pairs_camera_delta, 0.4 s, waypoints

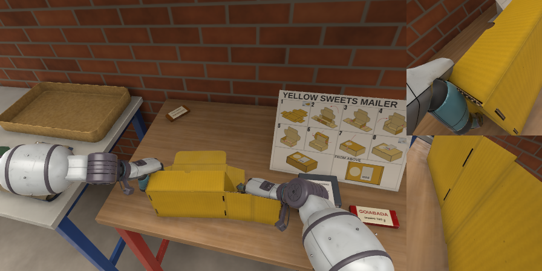R 175 238 923, 0 60 80, -70 -57 43, 25, tips 23 27 132, 25 91 135, 9 54 93. L -164 185 956, 17 71 69, -60 63 -50, 10, tips 21 -36 153, 23 -79 155, 9 -54 93. Base. Camera 835, -12 -71 -69

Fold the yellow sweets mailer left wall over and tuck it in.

R: position x=+2 y=-1 z=+6 rotation rx=-0.4 ry=-0.2 rz=-0.3 grip=+4 thumb thumb_x=+2 thumb_y=-4 thumb_z=+2 index index_x=+0 index_y=+0 index_z=+0 middle middle_x=+0 middle_y=+1 middle_z=-1 | L: position x=+2 y=+0 z=+6 rotation rx=+0.1 ry=-1.5 rz=+1.0 grip=-1 thumb thumb_x=+0 thumb_y=-1 thumb_z=+0 index index_x=+0 index_y=+0 index_z=+0 middle middle_x=+0 middle_y=+0 middle_z=+1 | base forward=+0 left=+0 turn_left=+0.0
